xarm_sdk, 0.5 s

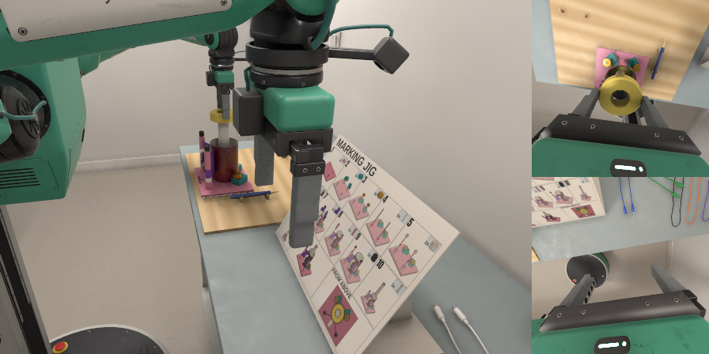R 424 -549 384, 0 0 -100, 0 -100 0, 110. L 505 232 244, 0 0 -100, -1 -100 0, 78. Base. Camera 313 -871 579, 26 86 -44, 96 -28 2
right.set_servo_cartesian([424.2, -548.8, 384.2, -179.9, 0.1, 0.0])
right.set_gripper_position(850)
left.set_servo_cartesian([504.7, 231.7, 244.4, -180.0, 0.0, -0.4])
left.set_gripper_position(602)
base.move(0.0, 0.0, 0.0)

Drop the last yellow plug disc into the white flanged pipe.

right.set_servo_cartesian([424.3, -548.8, 384.3, -179.9, 0.0, 0.0])
left.set_servo_cartesian([505.4, 231.3, 186.0, -179.8, -0.3, -0.4])
left.set_gripper_position(541)
base.move(0.0, 0.1, 0.0)
